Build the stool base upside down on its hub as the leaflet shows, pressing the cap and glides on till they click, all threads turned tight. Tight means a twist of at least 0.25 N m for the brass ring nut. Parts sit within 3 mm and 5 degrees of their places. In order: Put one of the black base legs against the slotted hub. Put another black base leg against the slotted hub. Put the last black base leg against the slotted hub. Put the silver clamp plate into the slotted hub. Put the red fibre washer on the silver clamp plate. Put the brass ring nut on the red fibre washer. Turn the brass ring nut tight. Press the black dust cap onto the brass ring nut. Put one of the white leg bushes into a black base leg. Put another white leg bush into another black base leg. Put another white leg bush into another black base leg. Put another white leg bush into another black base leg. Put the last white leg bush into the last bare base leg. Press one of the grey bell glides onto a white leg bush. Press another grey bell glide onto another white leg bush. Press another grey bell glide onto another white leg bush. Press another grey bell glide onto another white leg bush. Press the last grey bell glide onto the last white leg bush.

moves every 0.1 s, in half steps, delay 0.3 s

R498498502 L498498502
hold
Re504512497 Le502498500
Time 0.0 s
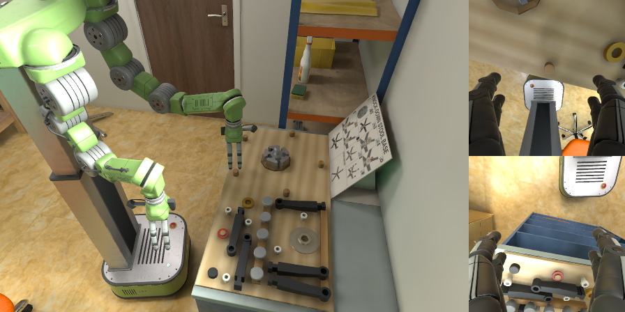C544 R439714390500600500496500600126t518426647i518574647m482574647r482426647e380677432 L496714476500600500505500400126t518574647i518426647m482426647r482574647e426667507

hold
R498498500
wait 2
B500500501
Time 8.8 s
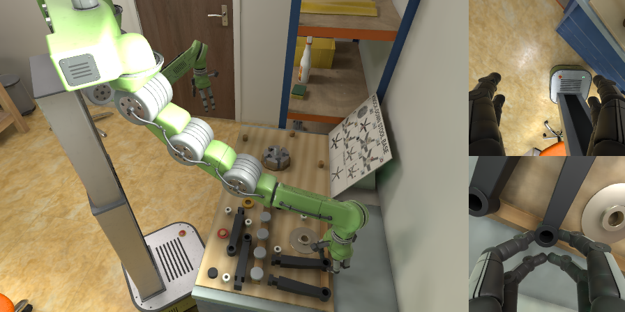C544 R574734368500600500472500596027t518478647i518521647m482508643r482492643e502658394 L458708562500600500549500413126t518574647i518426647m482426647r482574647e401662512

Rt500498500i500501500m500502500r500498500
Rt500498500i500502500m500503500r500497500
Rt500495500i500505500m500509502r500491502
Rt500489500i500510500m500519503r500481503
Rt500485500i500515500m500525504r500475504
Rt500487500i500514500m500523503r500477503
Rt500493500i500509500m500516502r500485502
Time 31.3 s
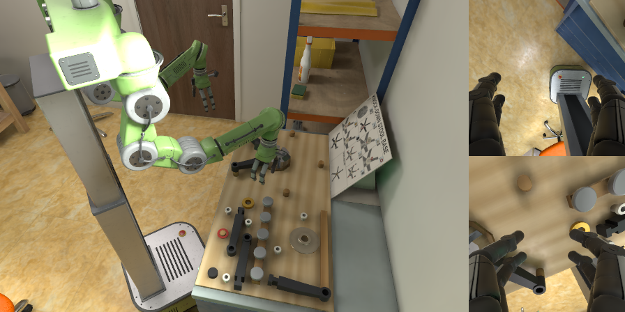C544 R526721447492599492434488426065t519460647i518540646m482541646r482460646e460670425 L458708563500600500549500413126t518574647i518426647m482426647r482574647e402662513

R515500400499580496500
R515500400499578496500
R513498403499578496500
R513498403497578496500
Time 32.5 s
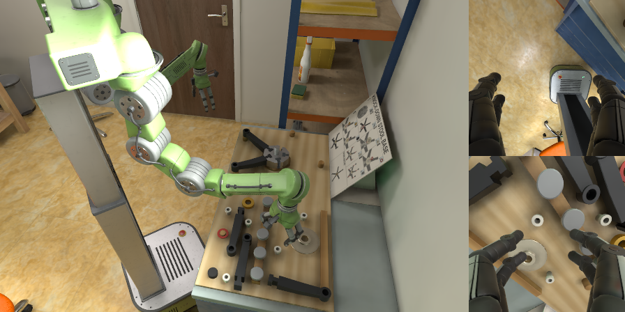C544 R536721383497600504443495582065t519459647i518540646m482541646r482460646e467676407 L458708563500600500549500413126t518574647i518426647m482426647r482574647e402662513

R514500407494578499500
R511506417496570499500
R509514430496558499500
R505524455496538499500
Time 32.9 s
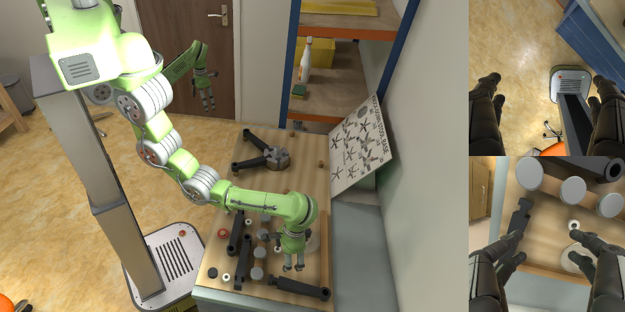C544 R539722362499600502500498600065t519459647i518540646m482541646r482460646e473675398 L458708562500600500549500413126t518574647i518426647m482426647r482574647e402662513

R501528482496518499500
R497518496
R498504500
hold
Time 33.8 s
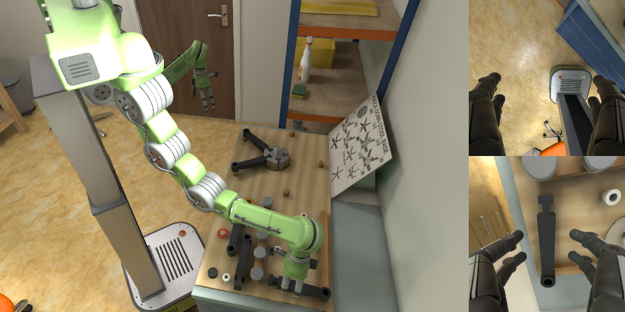C544 R540728351500600500530500595065t519459647i518540646m482541646r482460646e476675393 L458708562500600500549500413126t518574647i518426647m482426647r482574647e402662513

hold
hold
R496522501502500500500t500506500i500494500m500494500r500506500
R496544501t500511500i500489500m500489500r500511500
R496546501t500512500i500488500m500488500r500512500
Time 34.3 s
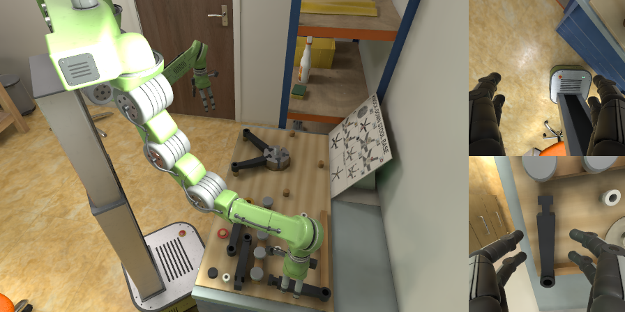C544 R540728351500600499530501595065t519459647i518540646m482541646r482460646e476675393 L458708562500600500549500413126t518574647i518426647m482426647r482574647e402662513

R496536501t500512500i500488500m500488500r500512500
R496522501t500512500i500488500m500489500r500512500
R498508502t500512500i500488500m500489500r500512500
R498500502t500506500i500490500m500489500r500510500
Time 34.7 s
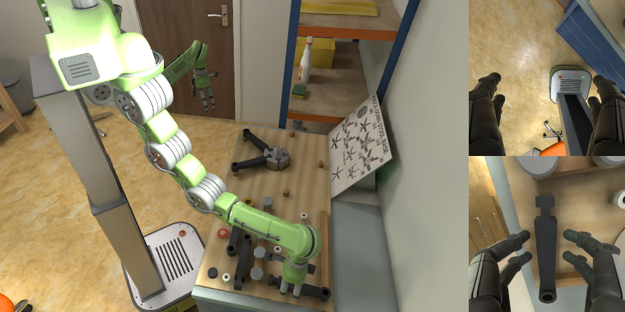C544 R540737351500600501530499595040t519472647i518529647m482529646r482471647e476677393 L458708562500600500549500413126t518574647i518426647m482426647r482574647e402662513

Rt500499500i500501500m500496501r500501500
Rt500514495i500481493m500484494r500517493
Rt500527487i500465482m500468483r500534482
Rt500535480i500454471m500457472r500545471
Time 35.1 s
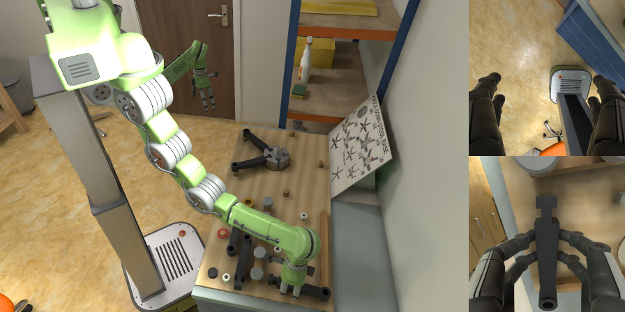C544 R540738351500600500530500595028t519478648i518522648m482521647r482479648e476677393 L458708562500600500549500413126t518574647i518426647m482426647r482574647e402662513

Rr500544472
Rt499533482r500543473
hold
hold
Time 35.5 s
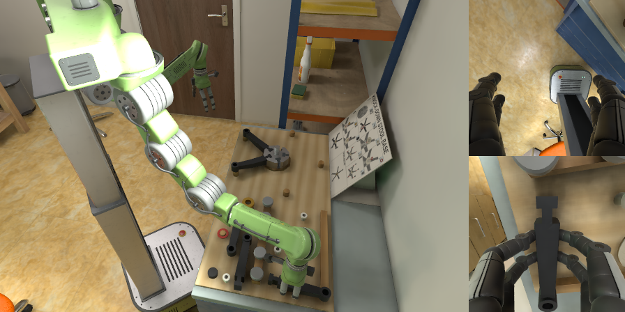C544 R540739351500600501530500595024t519481646i518521646m482520646r482481646e475677393 L458708562500600500549500413126t518574647i518426647m482426647r482574647e402662513

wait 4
R498474500
R498450500
R496436501
R496432501
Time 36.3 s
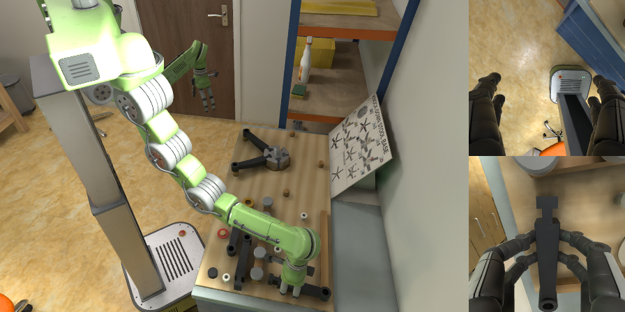C544 R540737351500600500530500595024t518481646i518521646m482520646r482481646e475677393 L458708562500600500549500413126t518574647i518426647m482426647r482574647e402662513

R498442500
R498460500
R496480501
hold
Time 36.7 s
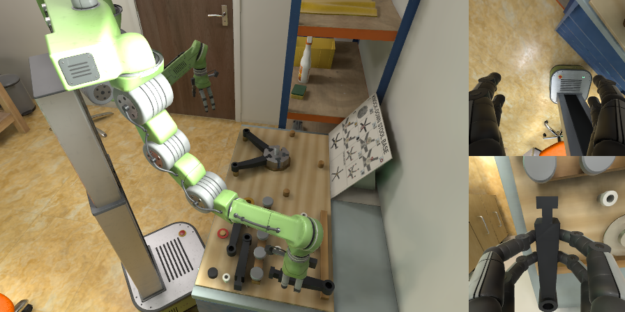C544 R540724351500600500530500595024t518481646i518521646m482520646r482481646e476674393 L458708562500600500549500413126t518574647i518426647m482426647r482574647e402662513

hold
R498496500
B501501500
B504506500
B510515500
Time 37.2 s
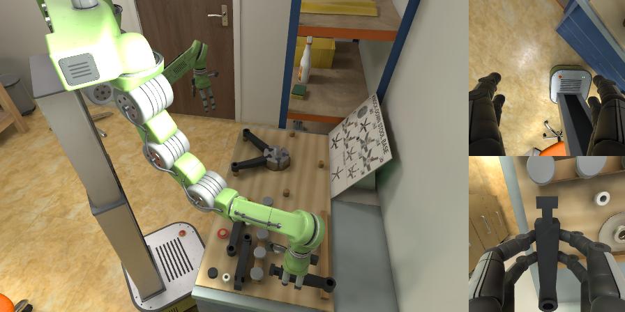C544 R540722351500600500530500595024t518481646i518521646m482520646r482481646e477673393 L458708562500600500549500413126t518574647i518426647m482426647r482574647e402662513

B518525500
B525535500
B530543500
B534548500
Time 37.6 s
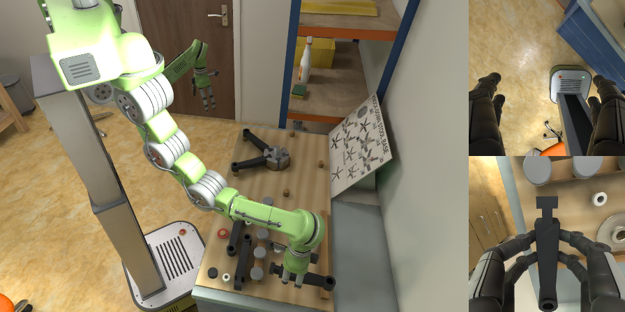C544 R540722355500600501530499595024t518481646i518521646m482520646r482481646e477674400 L458707566500600501549501413126t518574647i518426647m482426647r482574647e402662520

B536550500
B536551500
B534548500
B531543500
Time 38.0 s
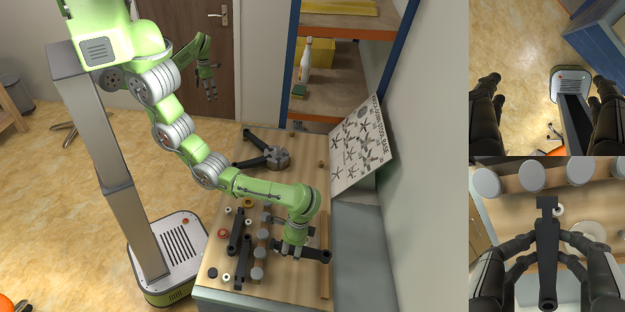C544 R543721380500600500530500595024t518481646i518521646m482520646r482481646e480674425 L460708592500600500549500413126t518574647i518426647m482426647r482574647e405662545

B525536501
B519528501
B513518500
Rt500532483m500457472r500542474
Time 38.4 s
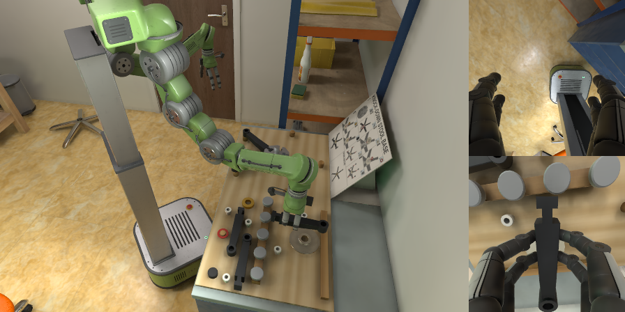C544 R546721405500600500530500595024t518481646i518521646m482520646r482481646e483673448 L463708616500600500549500413126t518574647i518426647m482426647r482574647e407662568

hold
hold
hold
hold
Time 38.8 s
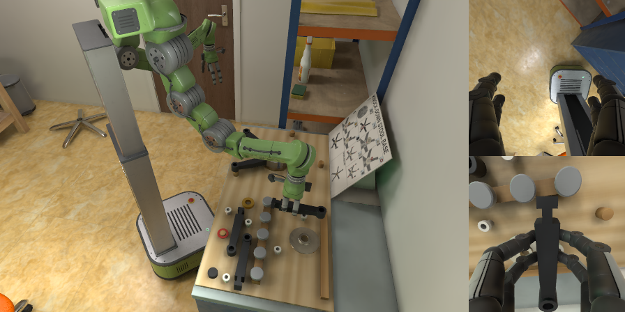C544 R546721413500600500530500595024t519481646i518521646m482520646r482481646e483673453 L464708625500600499549500413126t518574647i518426647m482426647r482574647e408662573

hold
hold
hold
hold
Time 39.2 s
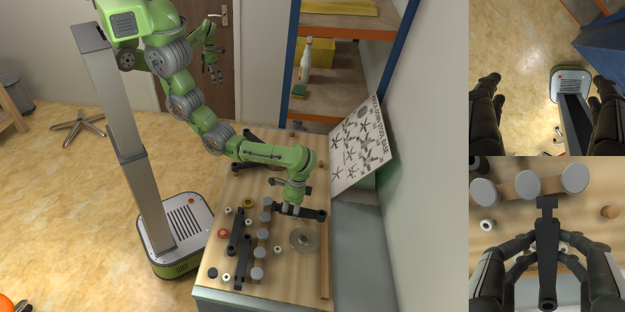C544 R547722411500600501530499595024t519481646i518521646m482520646r482481646e483673453 L464707622500600500549500413126t518574647i518426647m482426647r482574647e408662573

hold
R498476512500494500500
R500456536500486500500
R504458574500474498500
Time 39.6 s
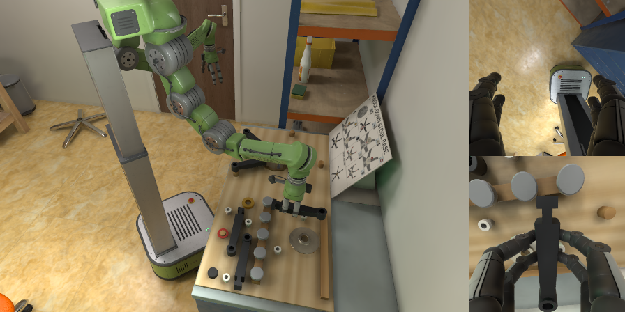C544 R547721412500600500530500595024t519481646i518521646m482520646r482481646e483673453 L464708623500600500549500413126t518574647i518426647m482426647r482574647e408662573

R505472607500462500500
R505484623500454500500
R504492627500452500500
R504498627502450500500
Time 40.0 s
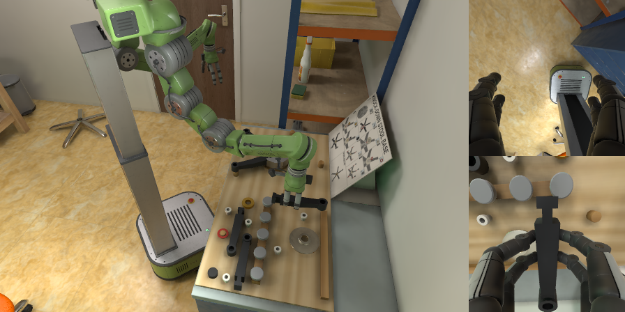C544 R547715423500600500516500599024t519481646i518521646m482520646r482481646e481673460 L464708623500600500549500413126t518574647i518426647m482426647r482574647e408662573

R506498627502450500500
R506498629502450500500
R506498629502452500500
R506498627502452500500
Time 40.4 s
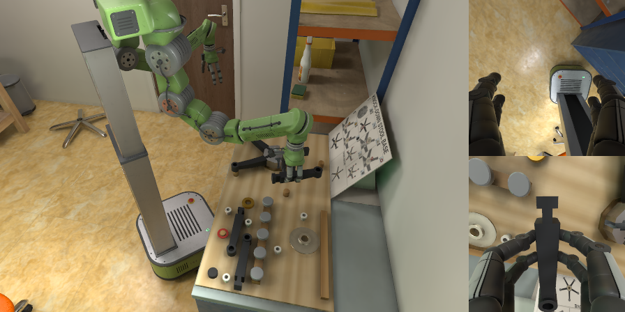C544 R549713450501600500480500598024t519481646i518521646m482520646r482481646e478674470 L464708623500600500549500413126t518574647i518426647m482426647r482574647e408662573

R506498627502452500500
R504498629502452500500
R504498627502452500500
R506500625502452500500
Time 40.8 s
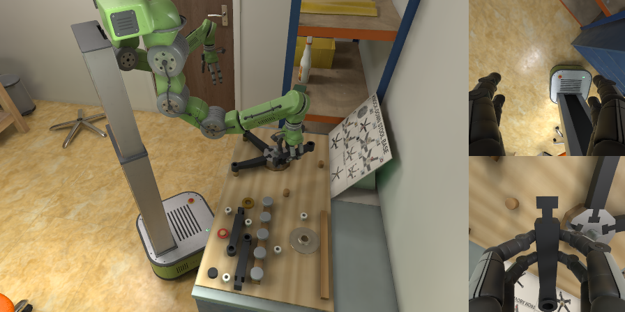C544 R552714478500600500446500584024t519481646i518521646m482520646r482481646e478674479 L464708623500600500549500413126t518574647i518426647m482426647r482574647e408662573

R507506618502454500500
R504530590502464500500
R501552555502478500500
R500554524
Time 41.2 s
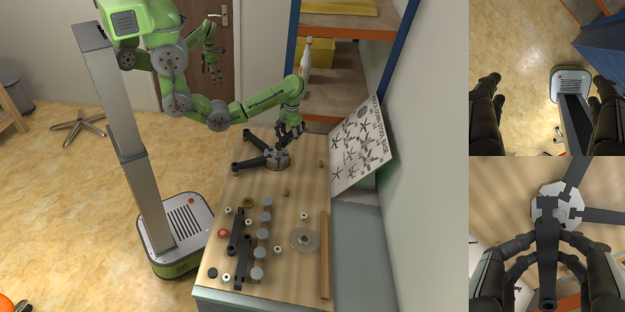C544 R553714505500600500420500560024t519481646i518521646m482520646r482481646e482672488 L464708623500600500549500413126t518574647i518426647m482426647r482574647e408662573

R499540506504498497500 L498498498
R497520496
hold
R500498498
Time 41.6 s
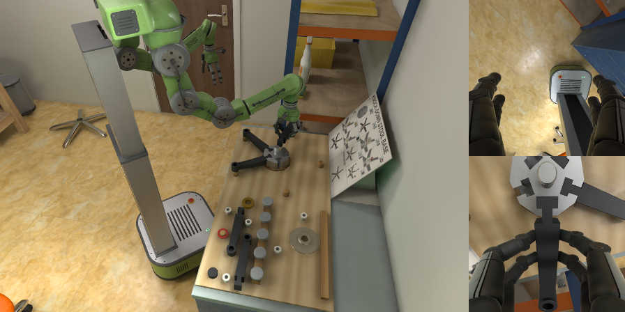C544 R554724516499600500412499548024t519481646i518521646m482520646r482481646e483676491 L464708623500600500549500413126t518574647i518426647m482426647r482574647e408662573

Ri499454471m499457471r499542475
R498498500
R498500500
R498500502
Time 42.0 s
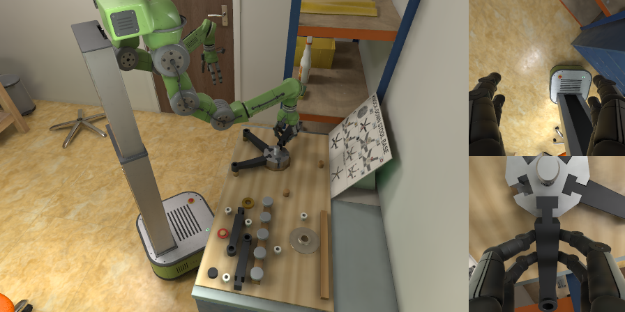C544 R554726516500600501412500547024t519481646i518521646m482520646r482481646e482676490 L464708623500600500549500413126t518574647i518426647m482426647r482574647e408662573

R498504502
R496508501
R498508498
R498508498
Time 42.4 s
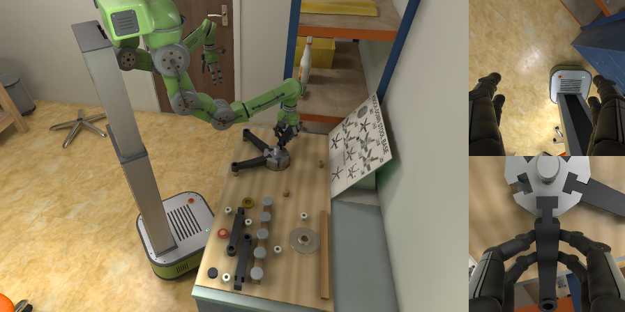C544 R554727517500600501412500548024t519481646i518521646m482519646r482481646e482676491 L464708623500600500549500413126t518574647i518426647m482426647r482574647e408662573

R498508500
R498510500
R500508498
R498508498
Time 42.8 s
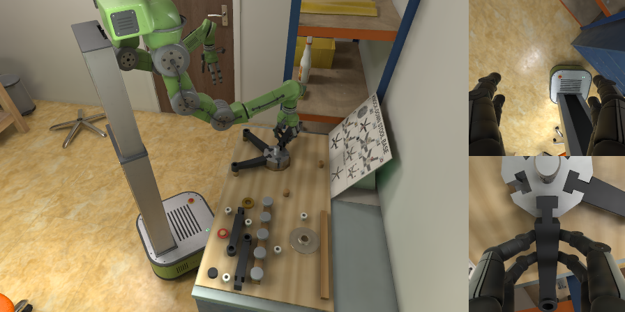C544 R554729517500600501412499548024t519481646i518521646m482519646r482481646e482677491 L464708623500600500549500413126t518574647i518426647m482426647r482574647e408662573

R498508500
R498510500
R500510498500502500500
R500510498500504500500
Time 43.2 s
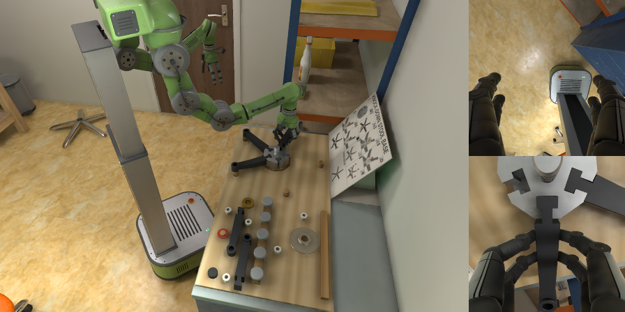C544 R554732517500600501412499548024t519481646i518521646m482519646r482481646e482678490 L464708623500600500549500413126t518574647i518426647m482426647r482574647e408662573

R500508498500506498500
R500508498500506498500
R500508498
R500508498
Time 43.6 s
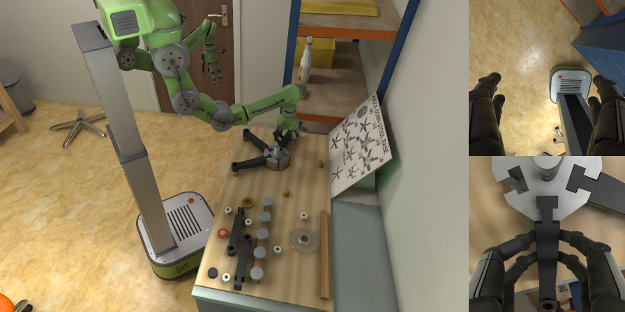C544 R554734516500600501413499549024t519481646i518521646m482519646r482481646e482678490 L464708623500600500549500413126t518574647i518426647m482426647r482574647e408662573

R500508498
hold
Rt500531484i499455472m499457471r499542475
hold
